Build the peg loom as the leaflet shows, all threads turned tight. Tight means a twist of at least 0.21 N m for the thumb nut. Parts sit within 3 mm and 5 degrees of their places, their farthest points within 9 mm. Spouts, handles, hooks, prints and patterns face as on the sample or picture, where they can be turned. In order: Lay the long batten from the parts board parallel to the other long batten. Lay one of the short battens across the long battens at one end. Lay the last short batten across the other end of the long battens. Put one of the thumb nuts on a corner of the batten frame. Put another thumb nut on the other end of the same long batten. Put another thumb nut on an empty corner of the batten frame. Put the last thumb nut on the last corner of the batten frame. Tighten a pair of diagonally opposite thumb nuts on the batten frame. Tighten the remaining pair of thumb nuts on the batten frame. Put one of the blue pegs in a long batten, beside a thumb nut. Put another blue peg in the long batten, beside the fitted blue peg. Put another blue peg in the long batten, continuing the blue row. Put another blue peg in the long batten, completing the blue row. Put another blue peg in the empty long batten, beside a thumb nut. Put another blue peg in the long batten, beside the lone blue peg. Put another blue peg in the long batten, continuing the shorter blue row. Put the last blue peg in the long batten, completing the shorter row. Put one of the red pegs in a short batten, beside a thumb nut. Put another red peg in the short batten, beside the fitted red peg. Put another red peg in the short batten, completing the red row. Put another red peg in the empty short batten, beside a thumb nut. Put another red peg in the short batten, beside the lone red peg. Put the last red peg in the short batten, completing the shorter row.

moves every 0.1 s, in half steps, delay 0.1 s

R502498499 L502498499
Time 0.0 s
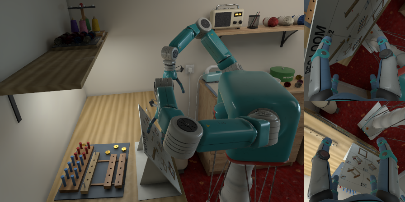C526 R522618522500600500485500401126t500427623i572500623m500572623r428500623e571543569 L510632442500600500514500599126t500573623i573500623m500427623r427500623e520588372

E490498
E464493
E431487
E403482
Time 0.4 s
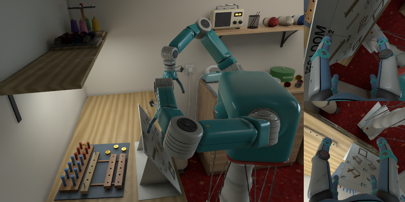C526 R522618522500600500485500401126t500427623i572500623m500572623r428500623e571543569 L510632442501600500514500599126t500573623i573500623m500427623r427500623e520588372

E392480
E401482
E429487
hold
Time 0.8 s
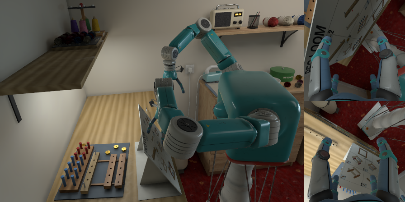C526 R522618522500600500485500401126t500427623i572500623m500572623r428500623e571543569 L510632442501600500514500599126t500573623i573500623m500427623r427500623e520588372

hold
hold
hold
hold
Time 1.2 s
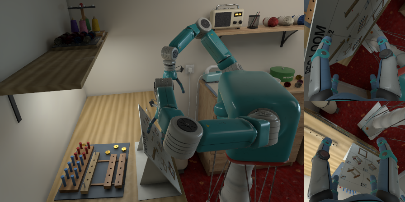C526 R522618522500600500485500401126t500427623i572500623m500572623r428500623e571543569 L510632442501600500514500599126t500573623i573500623m500427623r427500623e520588372

hold
R500496500
R488496495
R474498491
R452498483
R431498477
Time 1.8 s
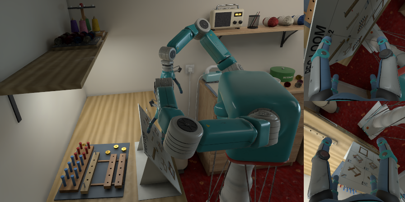C526 R518618521500600500485500401126t500427623i572500623m500572623r428500623e569543568 L510632442501600500514500599126t500573623i573500623m500427623r427500623e520588372

R418498474
R412498471
R412498471
R412500471
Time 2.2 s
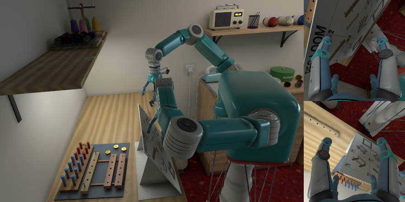C526 R500618515500600500485500401126t500427623i572500623m500572623r428500623e557549558 L510632442501600500514500599126t500573623i573500623m500427623r427500623e520588372

R411498470
R411498470
R420496475
R431496479
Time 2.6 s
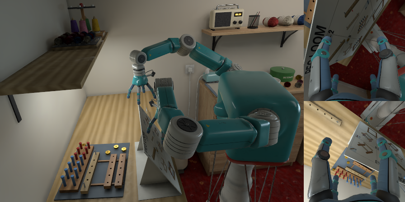C526 R480618509501600501485501401126t500427623i572500623m500572623r428500623e545560544 L510632442501600500514500599126t500573623i573500623m500427623r427500623e520588372

R446496484
R461496488
R479496493499500502500
R494496498
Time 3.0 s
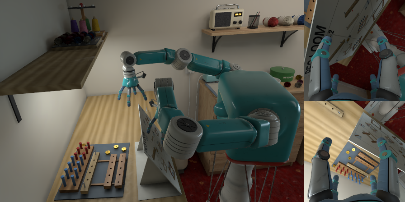C526 R469618506501600500485500401126t500427623i572500623m500572623r428500623e538575527 L510632442501600500514500599126t500573623i573500623m500427623r427500623e520588372

hold
hold
hold
hold
R502494501
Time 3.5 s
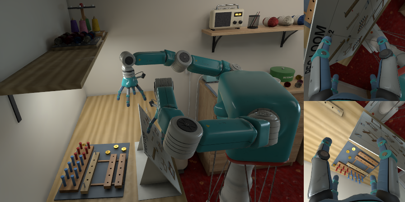C526 R469618506500600500485500401126t500427623i572500623m500572623r428500623e537577525 L510632442501600500514500599126t500573623i573500623m500427623r427500623e520588372

R502492501
hold
R503496500
hold
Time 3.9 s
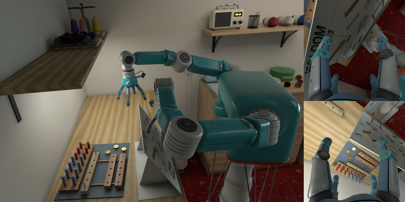C526 R469617506500600500485500401126t500427623i572500623m500572623r428500623e537578525 L510632442501600500514500599126t500573623i573500623m500427623r427500623e520588372

hold
R515498507 L508494499
R530498517 L514494496
R550498531 L515492497
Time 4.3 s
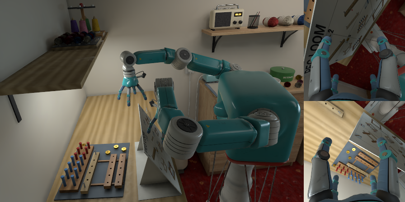C526 R471618507500600500485500401126t500427623i572500623m500572623r428500623e538575528 L510632442501600500514500599126t500573623i573500623m500427623r427500623e520588371

R562500535 L515492497
R572500542 L514494496
R584504549 L517494496
R592504555e562444582 L517494496
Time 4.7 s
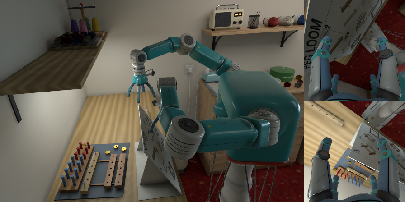C526 R484618515500600500485500401126t500427623i572500623m500572623r428500623e546560547 L513631441501600500514500599126t500573623i573500623m500427623r427500623e520587370

R595504555 L517492496
R592502553501500498500 L517492496
R586504550 L517494496
R571504543 L513496497
